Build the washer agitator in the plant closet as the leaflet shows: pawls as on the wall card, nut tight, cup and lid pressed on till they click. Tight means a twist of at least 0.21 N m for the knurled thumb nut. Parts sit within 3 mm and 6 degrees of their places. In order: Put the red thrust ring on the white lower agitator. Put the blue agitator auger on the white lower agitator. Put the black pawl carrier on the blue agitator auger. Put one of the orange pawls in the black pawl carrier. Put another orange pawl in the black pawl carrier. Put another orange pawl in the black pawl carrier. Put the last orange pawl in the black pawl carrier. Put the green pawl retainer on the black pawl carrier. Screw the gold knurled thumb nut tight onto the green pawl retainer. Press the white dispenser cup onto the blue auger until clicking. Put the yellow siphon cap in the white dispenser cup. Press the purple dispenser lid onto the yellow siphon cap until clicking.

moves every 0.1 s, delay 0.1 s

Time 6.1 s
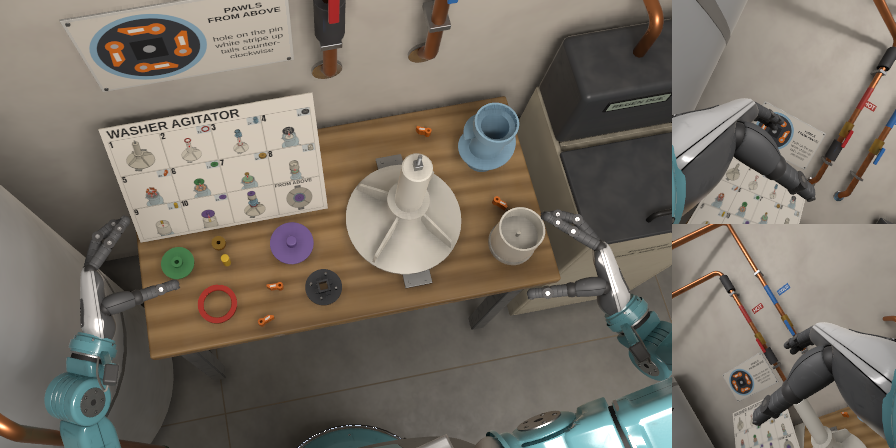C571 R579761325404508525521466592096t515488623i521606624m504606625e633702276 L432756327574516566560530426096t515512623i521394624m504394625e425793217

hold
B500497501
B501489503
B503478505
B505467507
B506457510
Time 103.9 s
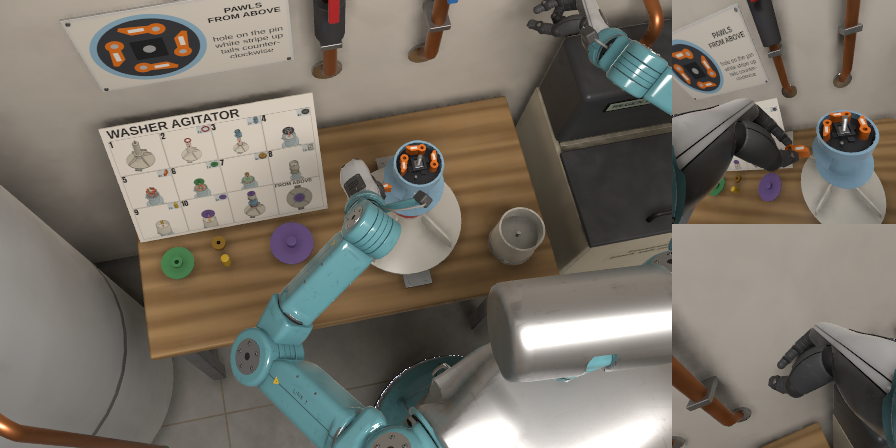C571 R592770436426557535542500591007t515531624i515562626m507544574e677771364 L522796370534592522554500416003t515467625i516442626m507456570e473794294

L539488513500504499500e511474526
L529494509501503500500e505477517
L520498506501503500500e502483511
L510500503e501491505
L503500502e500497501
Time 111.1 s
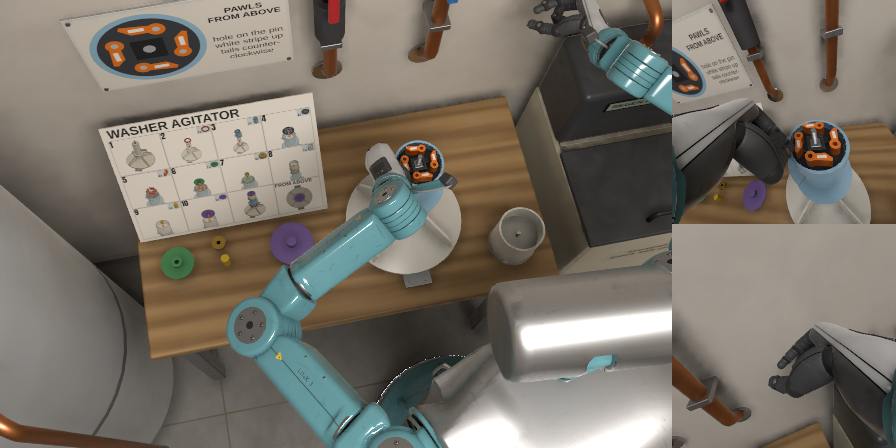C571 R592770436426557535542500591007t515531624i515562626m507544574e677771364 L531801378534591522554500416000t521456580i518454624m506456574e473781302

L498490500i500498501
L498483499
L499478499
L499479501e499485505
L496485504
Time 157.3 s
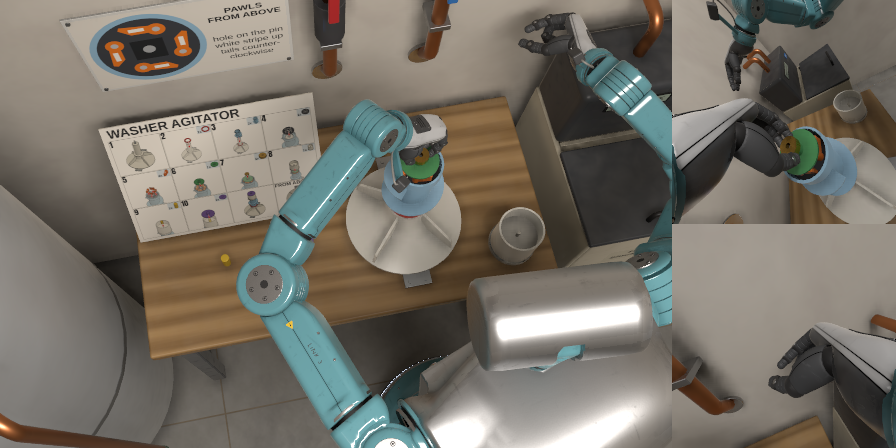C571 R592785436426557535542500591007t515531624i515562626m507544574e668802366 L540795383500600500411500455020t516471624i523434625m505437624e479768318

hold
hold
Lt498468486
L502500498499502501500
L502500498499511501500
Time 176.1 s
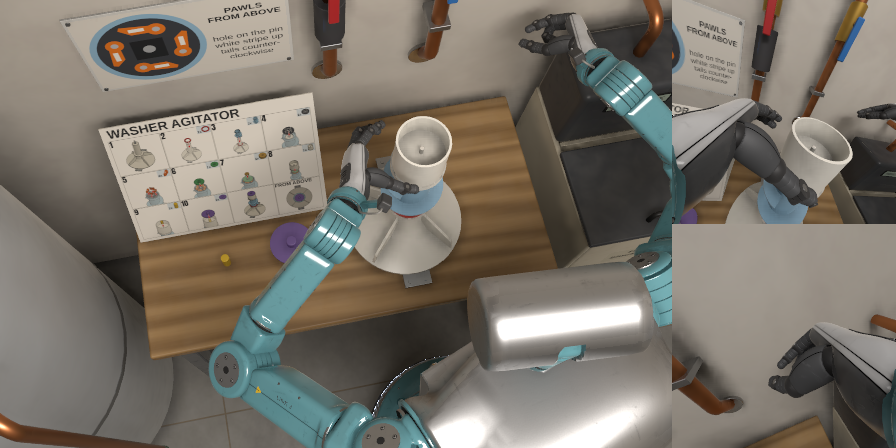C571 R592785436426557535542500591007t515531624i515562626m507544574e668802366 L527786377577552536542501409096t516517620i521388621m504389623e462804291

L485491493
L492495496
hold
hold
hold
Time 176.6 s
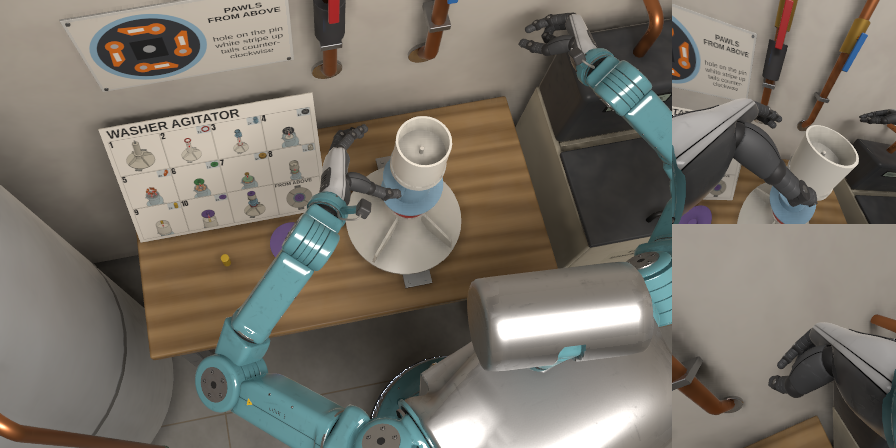C571 R592785436426557535542500591007t515531624i515562626m507544574e668802366 L521782374577552536542501409096t515517620i521389621m504389623e458801287

Li500501500m500502500
Lt500499501i498502501m500522500
Lt500497502i496504502m501551486
Lt500495503i495504502m502560463
Lt500496502m502544458
Li498503501m502519469
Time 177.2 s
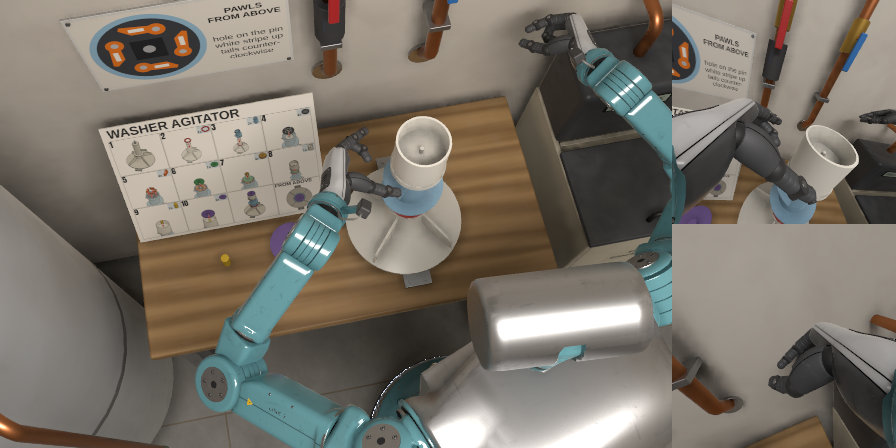C571 R592785436426557535542500591007t515531624i515562626m507544574e668802366 L521782374577552536542501409085t515515622i517392623m504437610e458801287

hold
Lm500502493
Lt500497501m500500495
L494502497500498501500t500489502i500505502m500500496
L483506493499496502500t500484501i500511501
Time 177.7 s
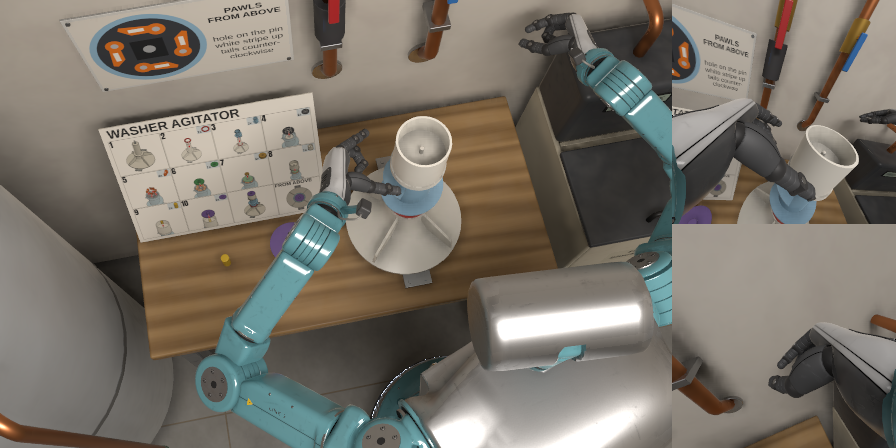C571 R592785436426557535542500591007t515531624i515562626m507544574e668802366 L521782374577552536542501409070t515511623i515395624m506456576e458801287

L472514488498495503500i500511501e488499473
L464523484498494503500t500490500i500512500
L460531482498493504500t500490500i500512500
L458537482497493504500t500486500i500513500
L458541483497493504500t500487500i500512500
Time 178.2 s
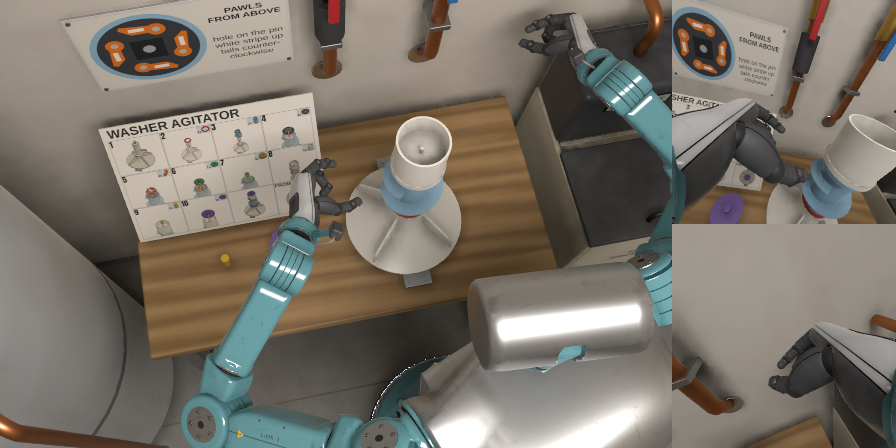C571 R592785436426557535542500591007t515531624i515562626m507544574e668802366 L503794367569558543552501414041t516491625i515414625m506456575e453803272

L459542484497493504500t500489500i500512500
L461543485497493504500t500491500i500511500
L461544486496492504500t500494499i500508499m500500499
L461545487496492505500t500502500i500501500m500500499
L462545488496491505500t500499500i500502500m499500500
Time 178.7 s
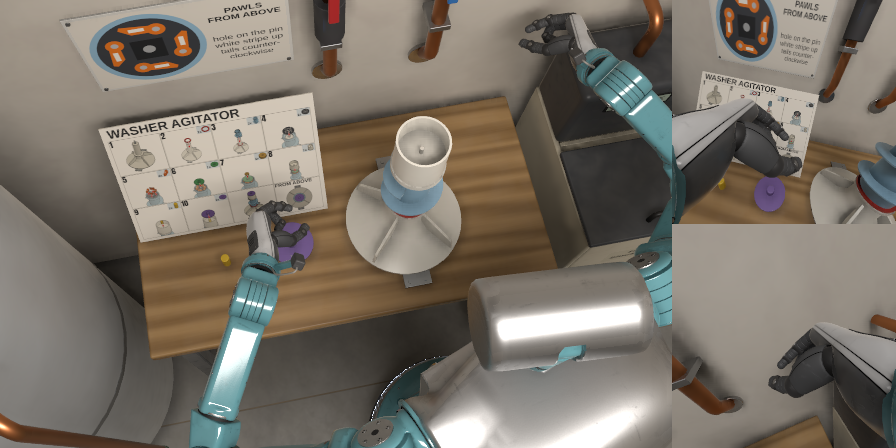C571 R592785436426557535542500591007t515531624i515562626m507544574e668802366 L481816360559565548563500422018t515476624i516430625m506456574e451804250

L463545489496491505500t501490498i501511498m500500499e502500482
L463545490495490505500t500498500i500502500m500500501
L463545491494488505500t500491498i500508498m500500499
L464546492493487505500t499504501i499495501m500500501
L464545494492486506500
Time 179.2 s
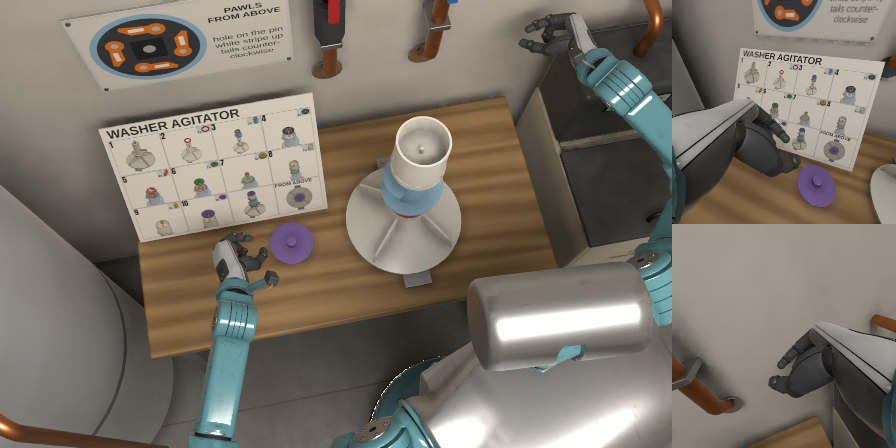C571 R592785436426557535542500591007t515531624i515562626m507544574e668802366 L461841355543574551576500435010t516471623i516436624m506457573e453805241

L465544497491484506500
L469538500491484506500
L474532502490484506500
L481523503491486505500
L487515503493489503500
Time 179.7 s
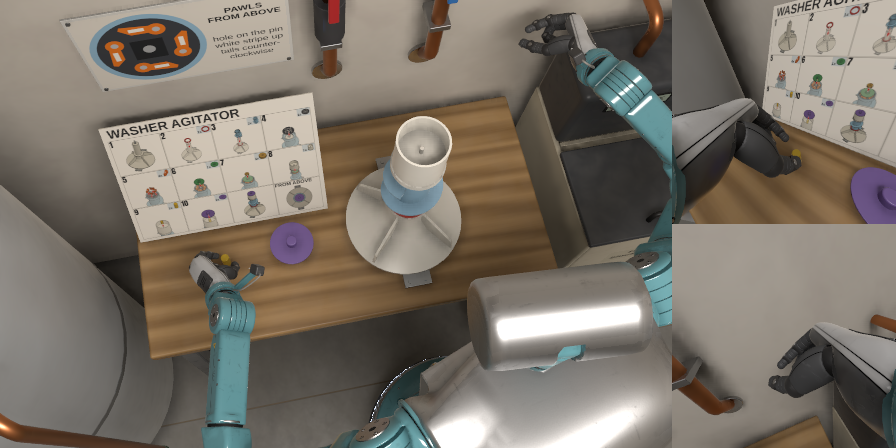C571 R592785436426557535542500591007t515531624i515562626m507544574e668802366 L444862354522586547591500458016t515475624i515431625m506457574e458815247

L493508502496493502500
L498504501
L500501501
hold
hold
L502504504
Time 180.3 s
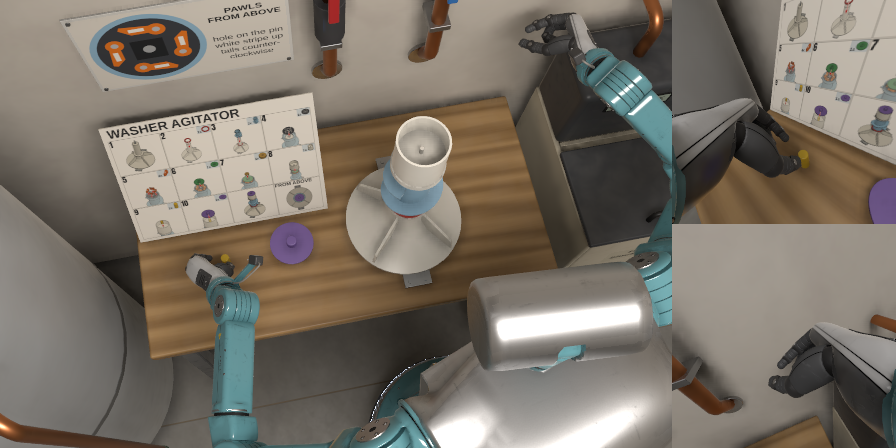C571 R592785436426557535542500591007t515531624i515562626m507544574e668802366 L441865355516588544594500465016t515475624i515431625m506457574e461819251

L504508508499500500500
L505511509
L504513509
L503514505e504503507
L502513503
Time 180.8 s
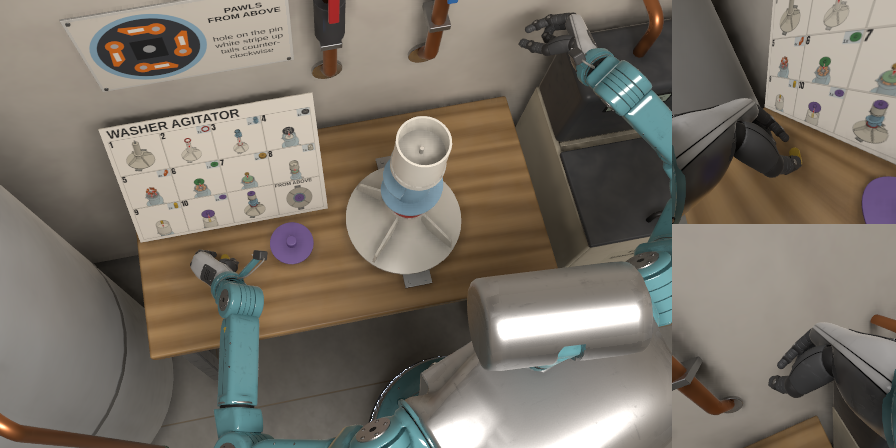C571 R592785436426557535542500591007t515531624i515562626m507544574e668802366 L442869358516589543594500465016t515475624i515431625m506457574e463822255

L500511500
L500509500
hold
hold
hold
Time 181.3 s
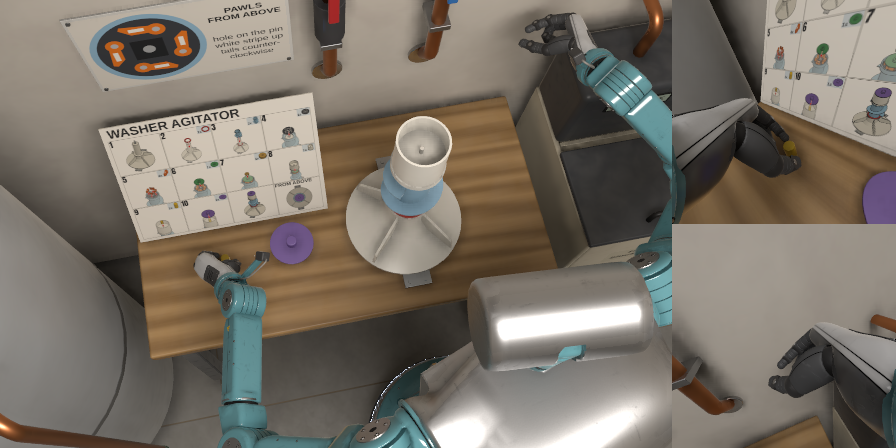C571 R592785436426557535542500591007t515531624i515562626m507544574e668802366 L443874359516589543594500465016t515475624i515431625m506457574e464823257

Lt500494500i500504500
hold
Li500504500
Lt500495500i500504500
Lt500496500i500504500
Lt500496500i500504500
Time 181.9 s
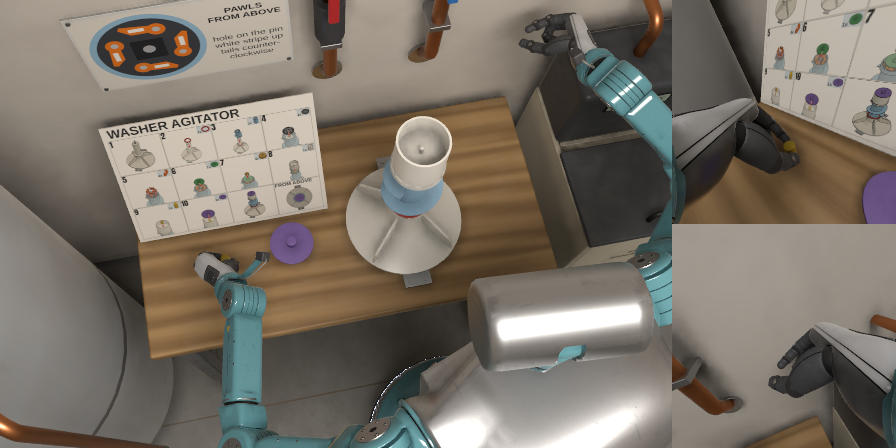C571 R592785436426557535542500591007t515531624i515562626m507544574e668802366 L443874359516589543594500465008t515469624i515435625m506457574e464823257

Lt500501500
Lt500497499i500504499m500500499
Lt501495498i501505498m500500497
Lt501492498
Lm500500497
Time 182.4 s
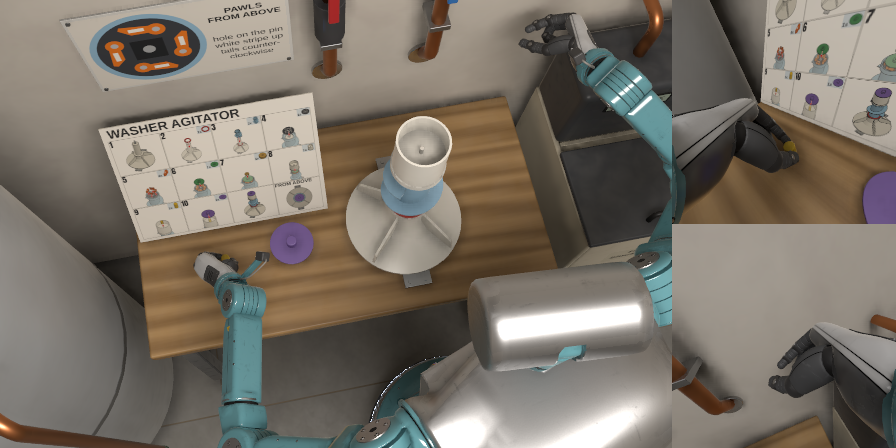C571 R592785436426557535542500591007t515531624i515562626m507544574e668802366 L443874359516589543594500465005t515468624i515438625m506456573e464823257

Lt500494499i500505499m500500497
Lm500500497
Lm500500497
hold
L500499500m500500498
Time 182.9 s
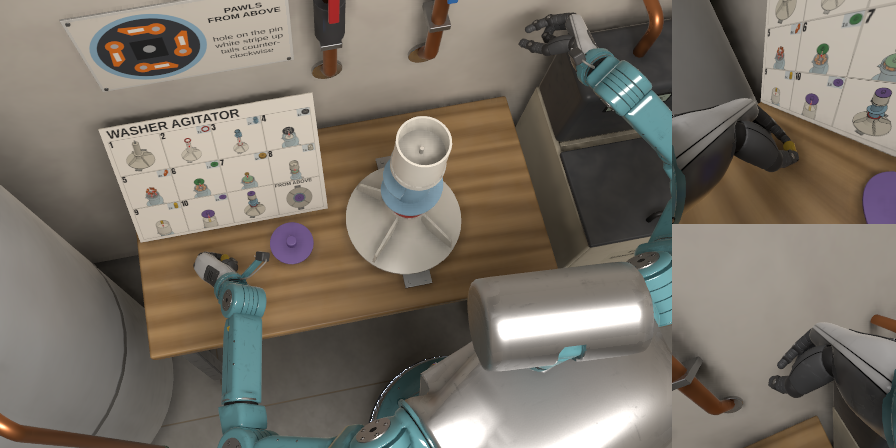C571 R592785436426557535542500591007t515531624i515562626m507544574e668802366 L443874359516589543594500465005t515467624i515438625m506456568e464823257

L500492500
L501483501
L506475505500502500500
L512470510500505500500
L520461516500508500500
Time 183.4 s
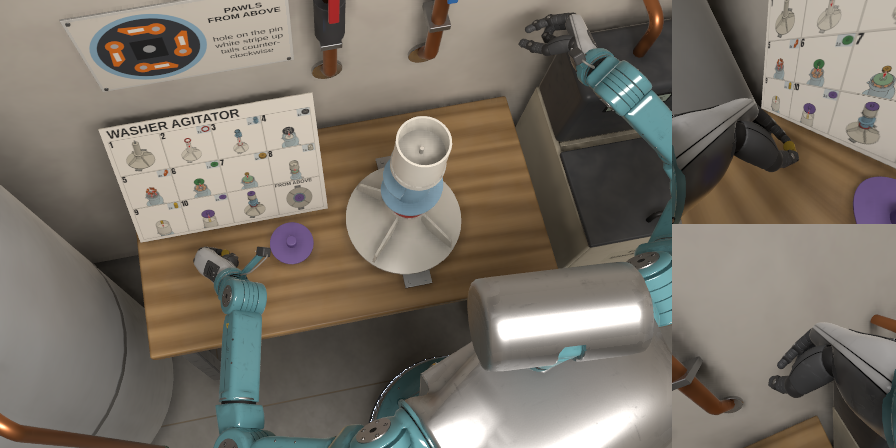C571 R592785436426557535542500591007t515531624i515562626m507544574e668802366 L445866360517589543593500464005t515467625i515438625m506456567e463821256

L527454520500510500500
L530450521500511500500e490486519
L530450520500511500500
L530449519499511500500
L532448518499511499500
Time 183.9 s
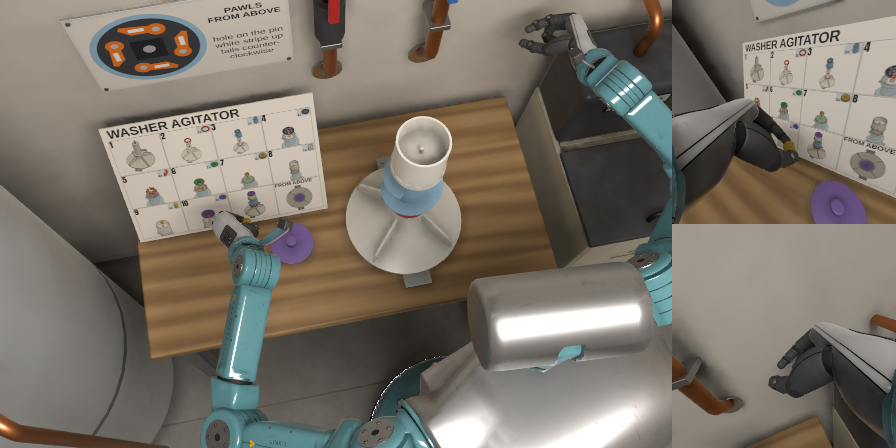C571 R592785436426557535542500591007t515531624i515562626m507544574e668802366 L459842370524589539585501447005t515467625i515438625m506456567e459815265

L533448517500511499500
L533448516500512500500
L534448515500512500500e499478532
L535448514500512500500
L535449512500512500500
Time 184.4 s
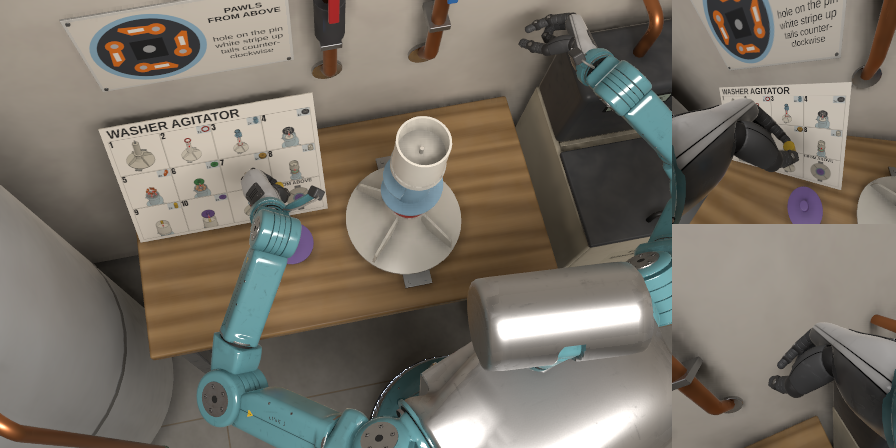C571 R592785436426557535542500591007t515531624i515562626m507544574e668802366 L478814378531589533572500431005t515467625i515438625m506456567e458807281

L535450510500512500500
L536450508500512499500
L538451506500512499500
L541452504500513500500
L543454502500514500500
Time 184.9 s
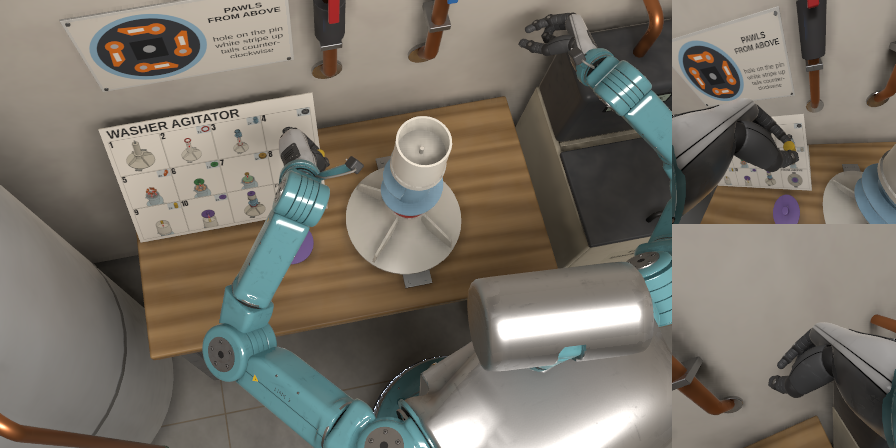C571 R592785436426557535542500591007t515531624i515562626m507544574e668802366 L497788381538589526555500417005t515467625i515438625m506456567e462793298

L546458500500514500500
L549462498500515499500
L552471498500515499500e516472520
L553481499500515500500e510469513
L547493502500513500500e507473508
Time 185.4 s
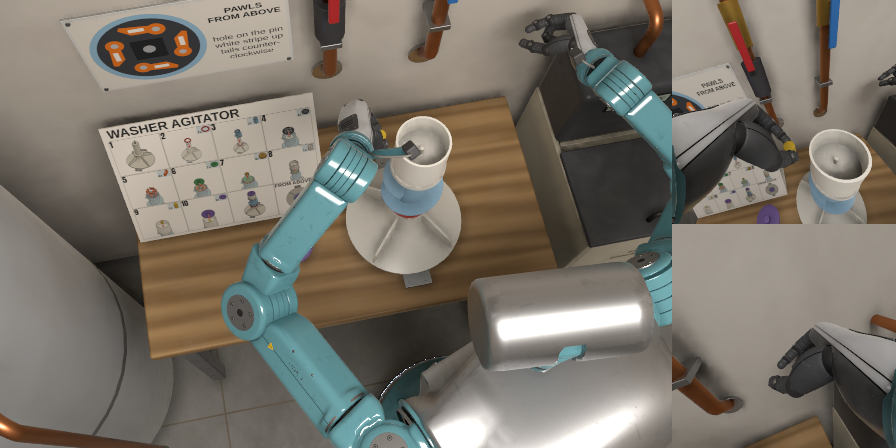C571 R592785436426557535542500591007t515531624i515562626m507544574e668802366 L523769380543589514531500405005t515467625i515438625m506456567e471778312

L539501505500510499500e506481505
L528506506500507499500e507491505
L519507505501505499500e508499506
L510504503
L503502501
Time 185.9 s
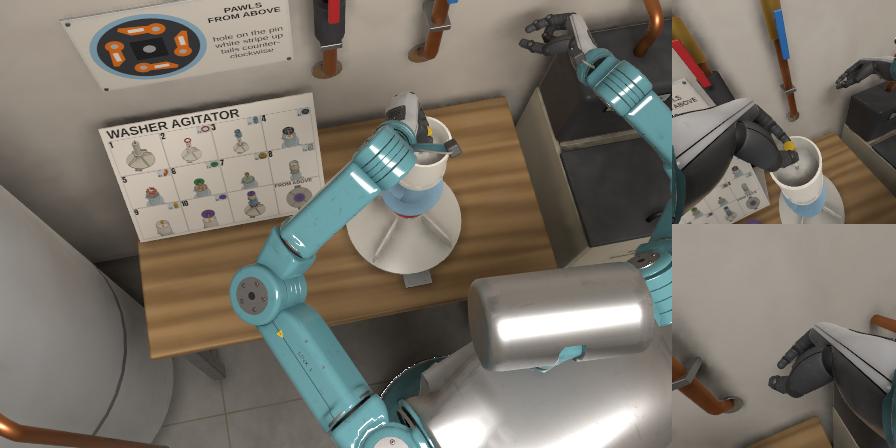C571 R592785436426557535542500591007t515531624i515562626m507544574e668802366 L539769381545589508517500402005t515467625i515438625m506456567e476770316

L500500500500500500500
hold
hold
L499507501
L498514502
L498517502
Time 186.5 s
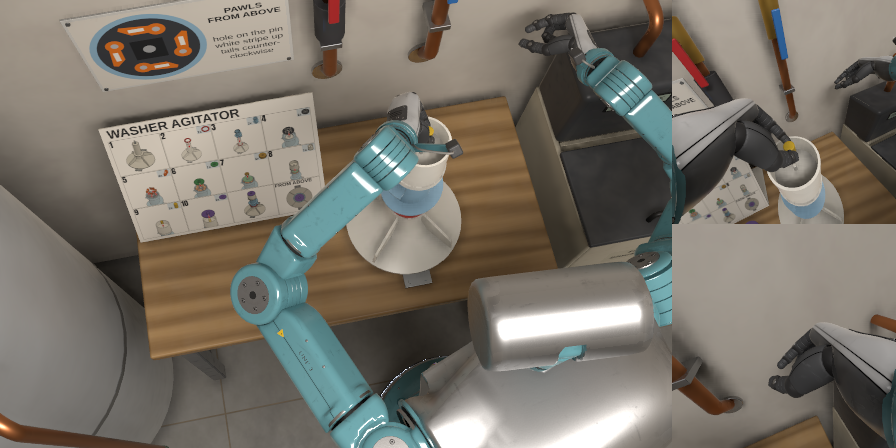C571 R592785436426557535542500591007t515531624i515562626m507544574e668802366 L540770382545589508517500401005t515467625i515438625m506456567e476771316

L499517502
L499514501
L500511500
L500508500
L500507500
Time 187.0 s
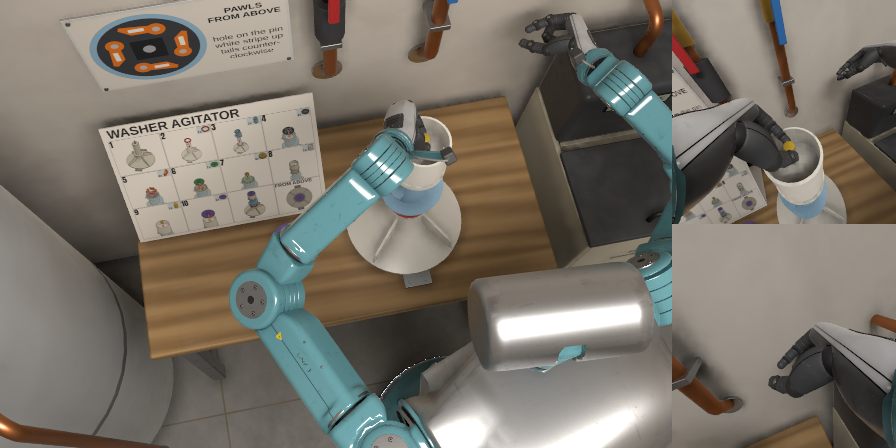C571 R592785436426557535542500591007t515531624i515562626m507544574e668802366 L540778382545589508517500401005t515467625i515438625m506456567e475776315

L499507500
L500507500
L500507500
L500506500
L500504500
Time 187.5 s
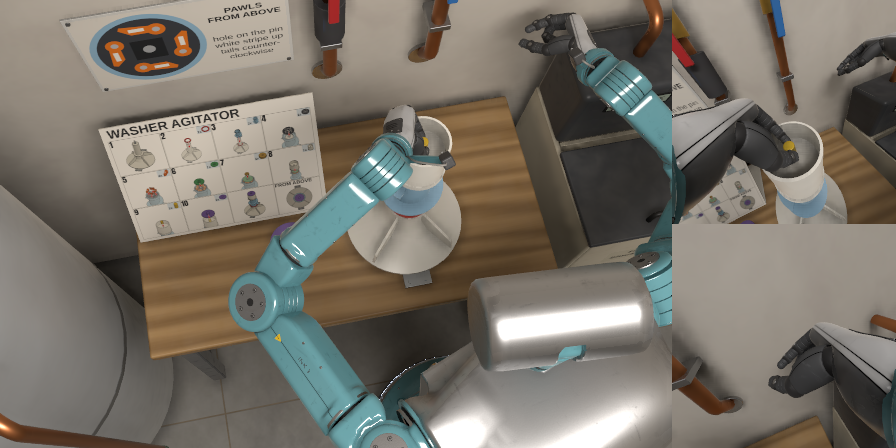C571 R592785436426557535542500591007t515531624i515562626m507544574e668802366 L540782382545589508517500401005t515467625i515438625m506456567e474779314

hold
hold
hold
L500500500500499500500t500497499i501503499
Lt500499500i500501500
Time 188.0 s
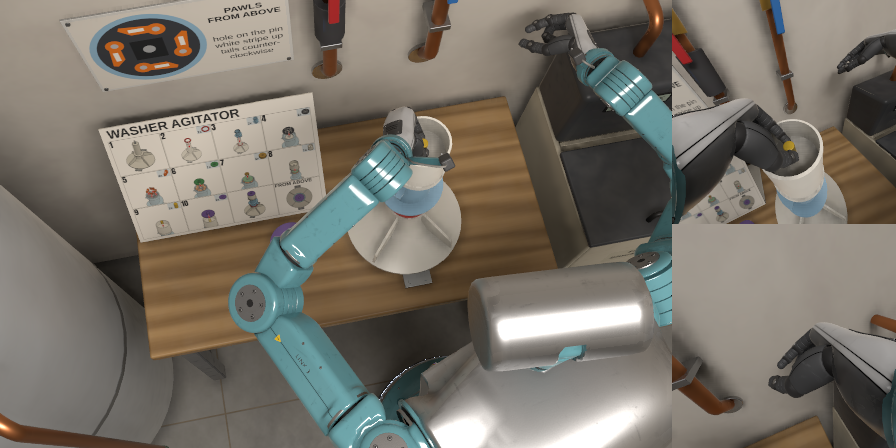C571 R592785436426557535542500591007t515531624i515562626m507544574e668802366 L540783382545589508517500401005t515467625i515438625m506456567e474779314

Lt500501500i500499500
L500500501500501500500t500502500i500498500
L500499501500500500500t500502500i500497500
L500498500t500503500
L498492499
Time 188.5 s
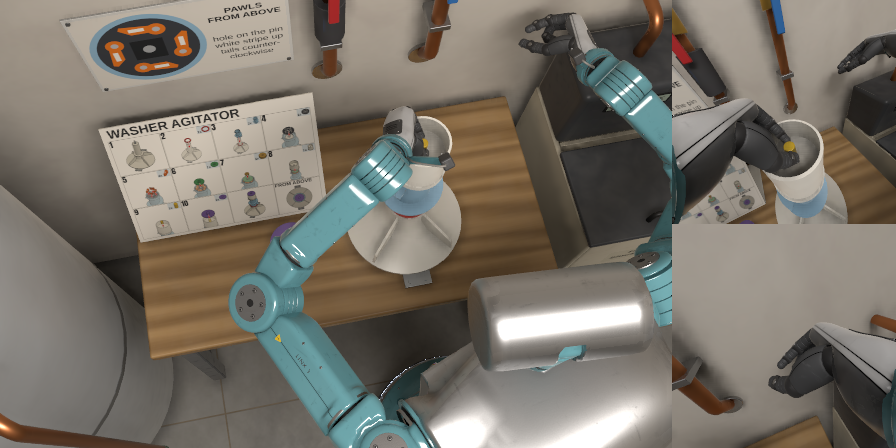C571 R592785436426557535542500591007t515531624i515562626m507544574e668802366 L540783383545589508517500402008t515469625i516436625m506456567e474779314

L496484499500501500500t500502500m500500502
L492478498
L489476498m500500502
L488480498m500500502
L489485498m500500502
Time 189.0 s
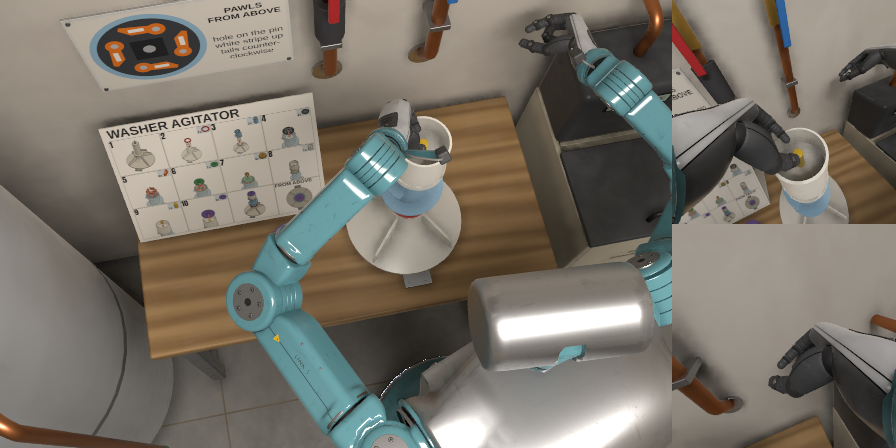C571 R592785436426557535542500591007t515531624i515562626m507544574e668802366 L537775382545589508517500401011t515471625i515434626m506456569e474774314

L494493499m500500502
L498497500m500500502
Lm500500502
Lm500500502
Lm500500502
L494502497500499499500t501505500i500496500m500500502
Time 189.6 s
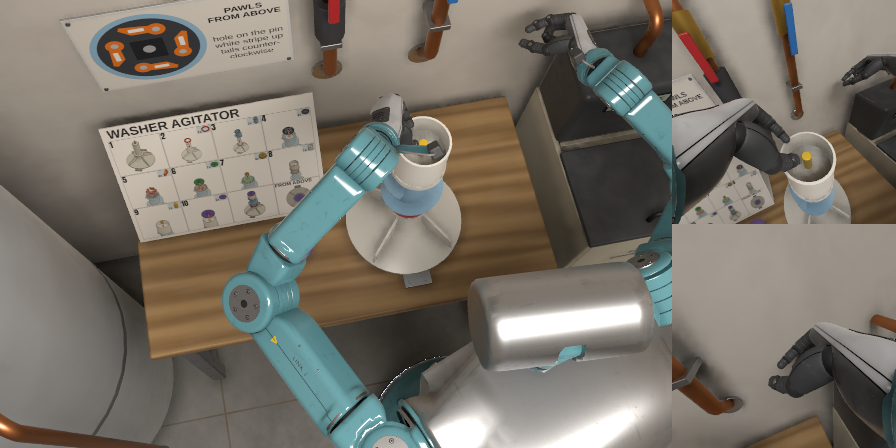C571 R592785436426557535542500591007t515531624i515562626m507544574e668802366 L534770381545589508517500401011t515471625i515434626m507457572e473772313

L485506491500498498500t501507500i500494500
L473514488501497497500
L462525488501496497500t500504500e473524470
L456535490501496496500e472529464
L454542492500496496500
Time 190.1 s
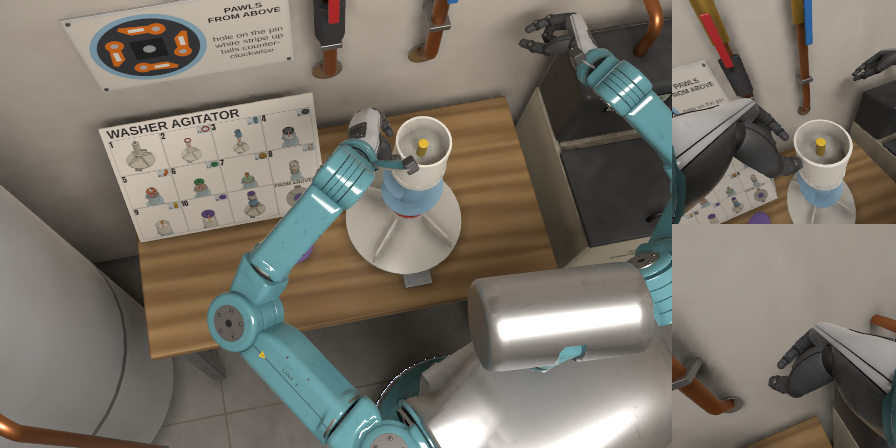C571 R592785436426557535542500591007t515531624i515562626m507544574e668802366 L523776378548587511521501402020t515478625i515428626m507457574e465779306

L455546495500496496500
L457547496501496496500
L459548497501495496500
L460549497501495496500
L461551498502495496500
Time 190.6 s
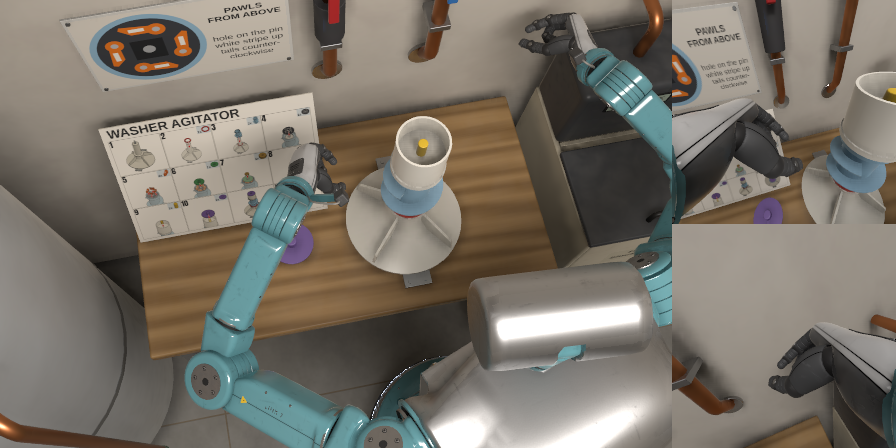C571 R592785436426557535542500591007t515531624i515562626m507544574e668802366 L500800375554583516529500404021t515479625i515428626m507457574e455796286

L463552497502494496500
L465554496502494496500
L467556495502493495500
L470557494503492494500
L474558492503492493500e508518477
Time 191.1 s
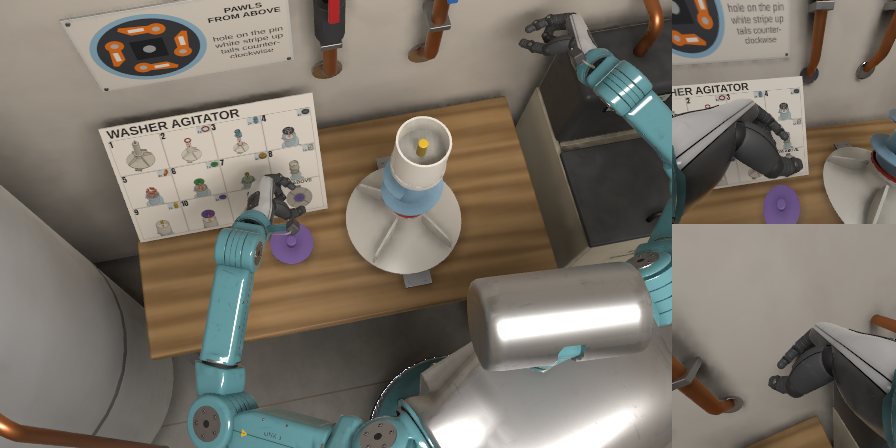C571 R592785436426557535542500591007t515531624i515562626m507544574e668802366 L481828374558578524538500408021t515479625i515428626m507457574e455808269

L479558490504491493500e510518478
L484558487505489492500
L491554485506488492500
L498545485506488492500
L503534487505490493500
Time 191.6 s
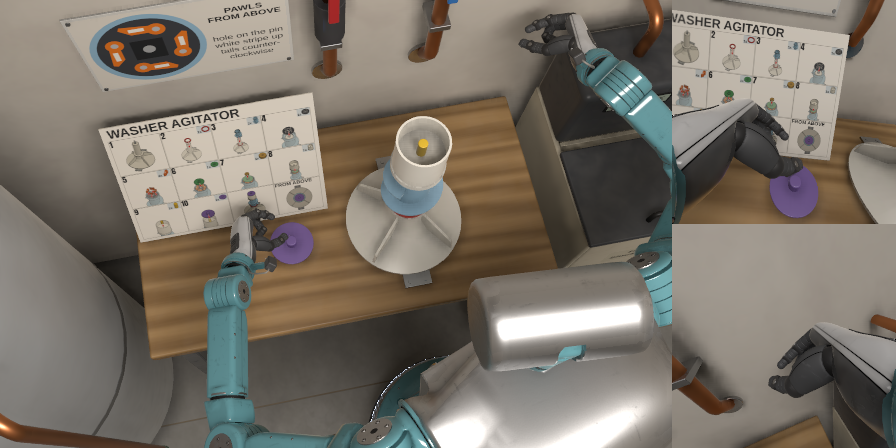C571 R592785436426557535542500591007t515531624i515562626m507544574e668802366 L471857369563566540554500416021t515479625i515428626m507457574e461819257

L505523490504492495500
L504513493503495497500
hold
hold
hold
